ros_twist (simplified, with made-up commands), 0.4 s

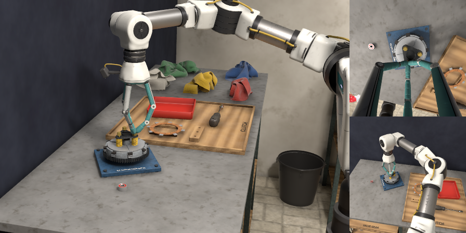R 637 7 107, 0 0 -100, -19 -98 0, 0, tips 0 -5 198, 5 4 198, -5 4 198. Base. Camera 274 1241 609, 18 -92 -34, -98 -20 2

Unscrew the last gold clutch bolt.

twist: {linear: {x: 0.001, y: 0.001, z: 0.001}, angular: {x: 0.01, y: -0.01, z: 2.12}}
gripper: {position: 0.001}
thumb: {thumb_x: 0.000, thumb_y: 0.000, thumb_z: 0.000}
index: {index_x: 0.000, index_y: 0.000, index_z: 0.000}
middle: {middle_x: 0.000, middle_y: 0.000, middle_z: 0.000}
cmd_vel: {linear: {x: 0.000, y: 0.000}, angular: {z: 0.000}}
